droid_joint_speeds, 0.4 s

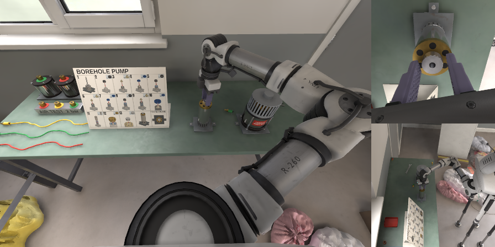R joints 65 107 -87 103 -73 89 114, 722 -100 180, 1 0 -100, -97 -25 -1, 37. Torso joints 610. Base. Camera 246 -1 596, 63 -1 -77, -2 -100 0

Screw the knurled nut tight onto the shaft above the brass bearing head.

[-0.02, -0.18, 0.14, 0.01, -0.16, 0.17, -1.89, 0.66, 0.001, 0.000, 0.000, 0.000]
